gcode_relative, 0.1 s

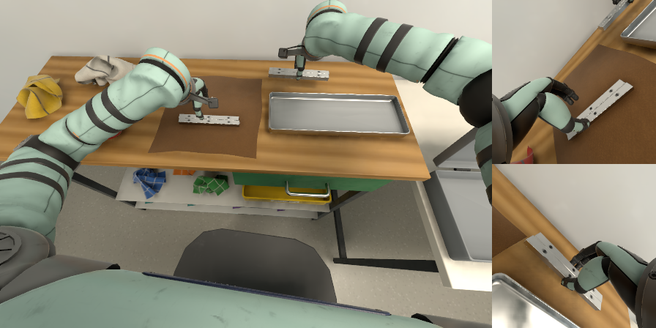R 663 -69 906, 0 0 -100, 100 4 0, 24, tips 12 23 104, 17 59 105, 3 59 105. L 484 184 916, 0 0 -100, -100 -9 0, 40, tips 13 -13 104, 18 -65 105, 3 -66 105. Base. Head 8 55. Camera 147 11 1313, 43 8 -90, 14 -99 -2

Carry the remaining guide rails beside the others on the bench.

T1 G91 G1 X0.0 Y-0.8 Z-0.1 A0.0 B0.0 C0.0 S8.9
T2 G91 G1 X0.0 Y-0.8 Z0.1 A0.0 B0.0 C0.0 S40.3
M100 (base) 0.0 1.0 0.0
